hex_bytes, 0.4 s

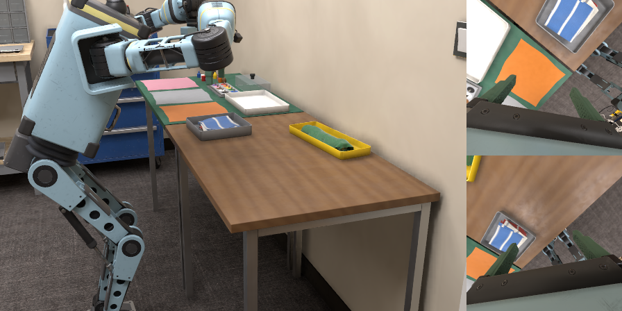R -63 354 1747, 0 100 0, -30 0 -95, 109. L -150 354 2142, 1 100 -3, -74 -1 -67, 108. Base. Camera 1381, 0 34 94, 100 1 0

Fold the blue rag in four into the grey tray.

done
